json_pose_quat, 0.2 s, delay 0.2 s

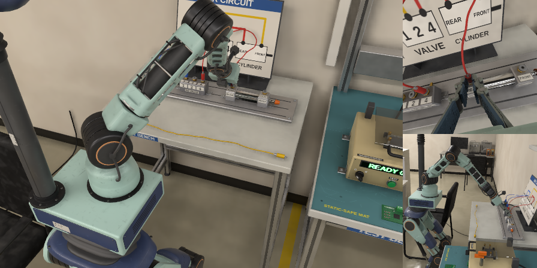R 687 -95 90, 69 4 -72, 6 -100 0, 12. Camera -519 -489 911, 70 30 -65, 39 -92 -1
{"arm": {"position": [0.687, -0.095, 0.090], "rotation": [0.010, -0.926, -0.030, -0.375], "gripper": 0.012}}

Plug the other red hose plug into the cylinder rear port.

{"arm": {"position": [0.686, -0.095, 0.091], "rotation": [0.010, -0.926, -0.031, -0.376], "gripper": 0.025}}
